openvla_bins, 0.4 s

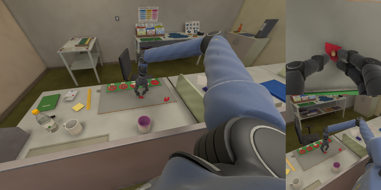R -19 -15 1011, -7 75 65, -98 6 -17, 15, tips 0 -19 176, 15 18 178, -15 18 178. Base. Head -34 42. Camera 717, 0 -74 -67

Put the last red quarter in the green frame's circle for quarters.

128 134 133 128 128 128 7 128 132 128 128 123 128 128 123 128 128 128 128 128 128
